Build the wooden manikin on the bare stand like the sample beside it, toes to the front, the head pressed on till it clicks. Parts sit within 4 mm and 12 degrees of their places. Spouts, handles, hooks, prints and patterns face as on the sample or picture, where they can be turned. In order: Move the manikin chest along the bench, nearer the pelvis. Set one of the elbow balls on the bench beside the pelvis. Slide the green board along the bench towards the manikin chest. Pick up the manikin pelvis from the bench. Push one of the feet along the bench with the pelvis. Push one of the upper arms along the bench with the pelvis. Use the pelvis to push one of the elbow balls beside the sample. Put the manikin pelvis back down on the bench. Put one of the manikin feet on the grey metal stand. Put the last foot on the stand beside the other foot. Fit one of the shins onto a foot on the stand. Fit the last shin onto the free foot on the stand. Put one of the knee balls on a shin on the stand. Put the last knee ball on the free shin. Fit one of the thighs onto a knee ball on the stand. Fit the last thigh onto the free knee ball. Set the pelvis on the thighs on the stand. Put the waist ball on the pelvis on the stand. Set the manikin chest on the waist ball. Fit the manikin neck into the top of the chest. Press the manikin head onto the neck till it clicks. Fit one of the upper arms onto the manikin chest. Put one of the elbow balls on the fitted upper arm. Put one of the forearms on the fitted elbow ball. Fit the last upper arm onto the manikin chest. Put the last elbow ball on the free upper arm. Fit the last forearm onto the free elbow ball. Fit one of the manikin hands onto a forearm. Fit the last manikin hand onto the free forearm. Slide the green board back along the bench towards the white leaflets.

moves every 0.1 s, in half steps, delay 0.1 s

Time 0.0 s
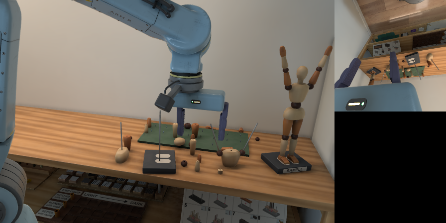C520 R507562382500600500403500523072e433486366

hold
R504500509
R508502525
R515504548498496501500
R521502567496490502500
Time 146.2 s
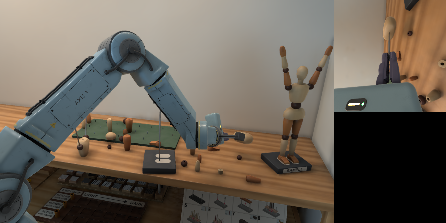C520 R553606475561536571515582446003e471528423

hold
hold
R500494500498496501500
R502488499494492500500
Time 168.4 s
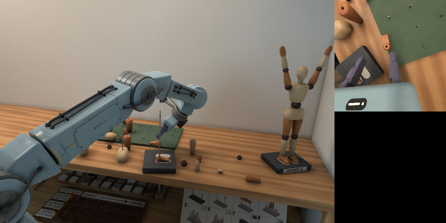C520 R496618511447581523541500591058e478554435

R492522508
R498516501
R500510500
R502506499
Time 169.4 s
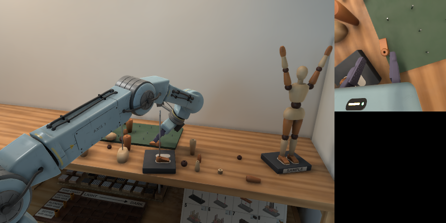C520 R495622513446581523540500592058e477558438

R490520502
R486530503
R487532501
R491528499500498500500
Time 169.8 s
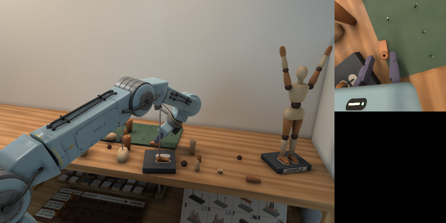C520 R492627513447582522539500592034e476559438

R494518496
R496512495
R498504496
hold
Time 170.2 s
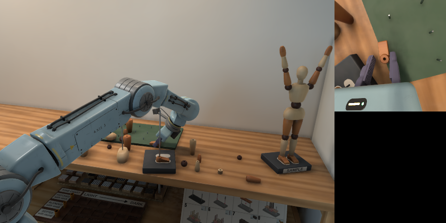C520 R491631512447582522538500593034e476560439

hold
hold
R500502500500500500483
hold
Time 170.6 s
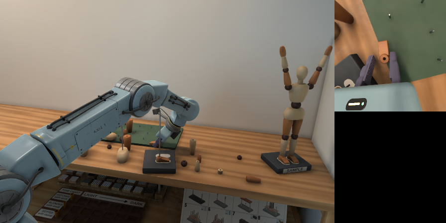C520 R491631512447582522538500593034e476560439

hold
hold
hold
hold
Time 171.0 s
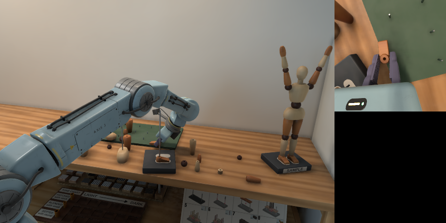C520 R491631512447582522538500593022e476560439

R500492500500500500493
R500478500500500500504
R510466502500504500500
R523458508500510500500
R542456513500522500500
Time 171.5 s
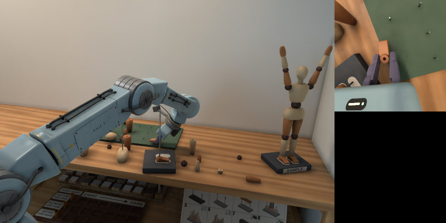C520 R492627513447582523539500592022e476558438

R563460515500536500500
R577468514500548500500
R589474511502558499500
R594478502502560499500
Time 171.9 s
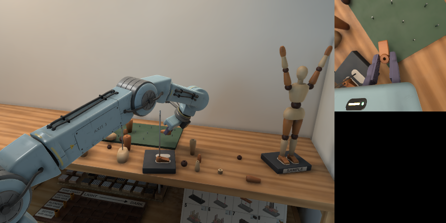C520 R505618515454582534561501579022e478559436

R598484492502562499500
R594488481502558499500
R587492470500550500500
R584496461500538500500
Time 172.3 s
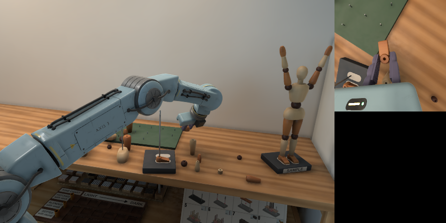C520 R525614514473581552589500545022e482556431

R579500450500520500500
R575504436500508500500
R569512426
R560520419
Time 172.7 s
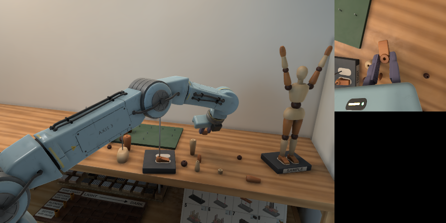C520 R542614503483582555596501528022e489557425

R548528417
R535536432
R518538456
R506538478
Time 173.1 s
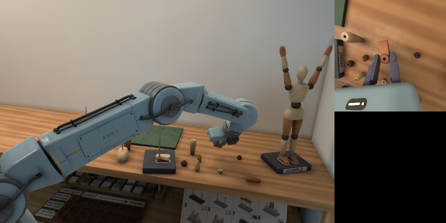C520 R553620487483581556596501528022e496557416

R501528493
R501518497
R500512500
hold
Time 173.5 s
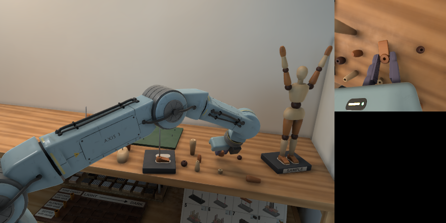C520 R554626484483582555596501528022e497559415

hold
R500500500
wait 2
R501512502
R501522502
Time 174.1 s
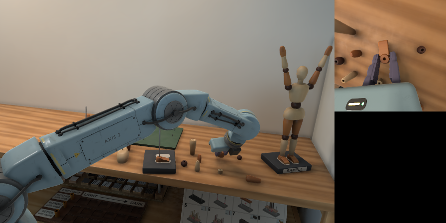C520 R554627484483582555596501528022e497559415

R498526501500498500500
R500520500
R500516500
R500512500
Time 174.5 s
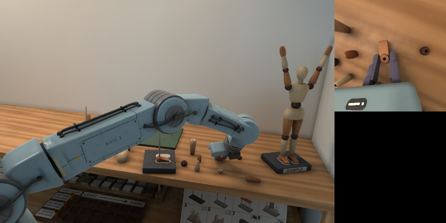C520 R554632484483582555596501529022e498562415

hold
hold
hold
R500500500500500500538
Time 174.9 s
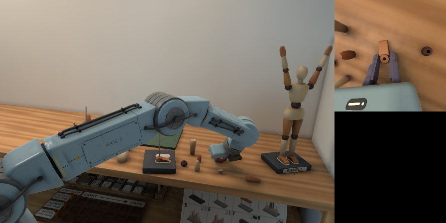C520 R554633484483582555596501529022e498563416

hold
hold
hold
hold
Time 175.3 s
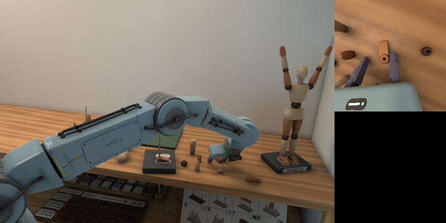C520 R554633484483582555596501529058e498563416

hold
hold
R504498500
R506492498
R505486491
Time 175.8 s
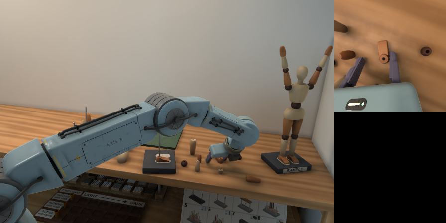C520 R555633484483582555596501529060e498564416

R505478485500502500500
R506476482500508500500
R504476488499520498500
R501480493497534499500e481440495
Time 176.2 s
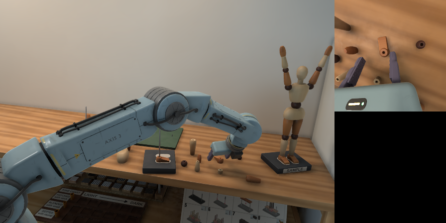C520 R556629481485582556597501524060e498559414

R498486496496548500500
R498488496494560500500
R497488497492566501500
R496488495494564500500
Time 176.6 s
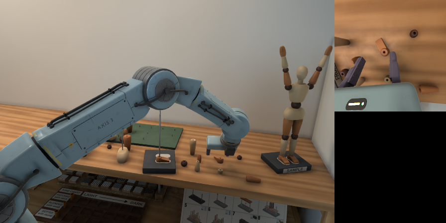C520 R555626480507584554599501486060e492546415

R498492494494560500500
R496492495494558502500
R495492498494554502500
R494492496494552502500
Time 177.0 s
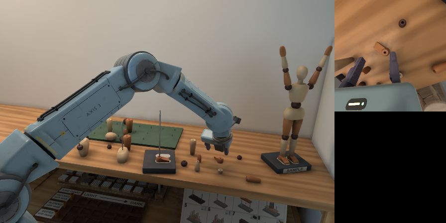C520 R554624479527587542583501445060e480539424

R494494496497550503500
R494496496497550503500
R494494496497550503500
R490494498497548503500
